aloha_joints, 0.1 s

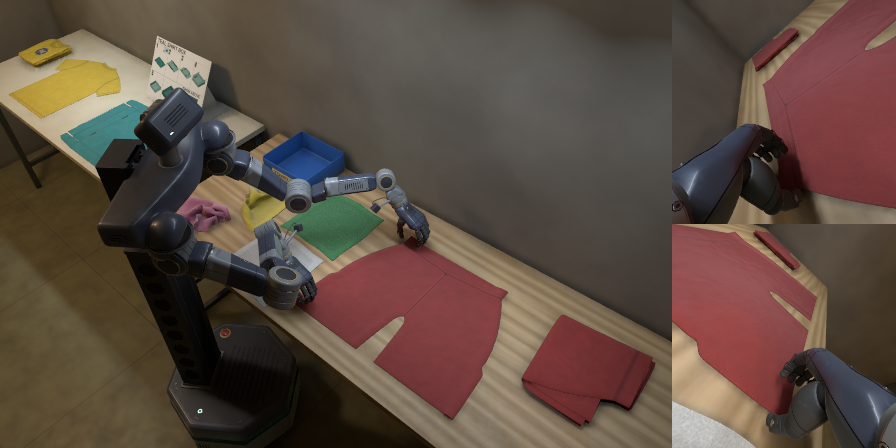R joints 3 74 -111 105 46 -105 143, 364 -26 839, 0 0 -100, 82 -57 0, 54, tips 15 12 124, 21 81 126, 4 81 125, -12 82 122, -28 84 109. L joints 9 55 3 39 23 -66 -45, 697 235 838, 0 0 -100, -87 50 0, 54, tips 15 -13 125, 21 -81 125, 4 -82 125, -12 -82 122, -28 -83 109. Torso joints 576. Base. Camera 717 -1201 2305, -14 71 -69, 99 13 -6
[0.162, 0.955, 0.047, 0.685, 0.410, -1.156, -0.792, 0.56, 0.015, -0.013, 0.125, 0.021, -0.081, 0.125, 0.004, -0.082, 0.125, -0.012, -0.082, 0.122, -0.028, -0.083, 0.109, 0.056, 1.286, -1.945, 1.839, 0.800, -1.828, 2.498, 0.56, 0.015, 0.012, 0.124, 0.021, 0.081, 0.126, 0.004, 0.081, 0.125, -0.012, 0.082, 0.122, -0.028, 0.084, 0.109, 0.576, 0.000, 0.000, 0.000]

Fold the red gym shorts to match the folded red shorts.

[0.164, 0.953, 0.048, 0.675, 0.412, -1.146, -0.799, 0.56, 0.015, -0.012, 0.125, 0.021, -0.081, 0.125, 0.004, -0.082, 0.125, -0.012, -0.082, 0.122, -0.028, -0.083, 0.109, 0.056, 1.277, -1.954, 1.830, 0.790, -1.821, 2.499, 0.57, 0.015, 0.012, 0.124, 0.021, 0.081, 0.126, 0.004, 0.081, 0.125, -0.012, 0.083, 0.122, -0.028, 0.084, 0.109, 0.576, 0.000, 0.000, 0.000]
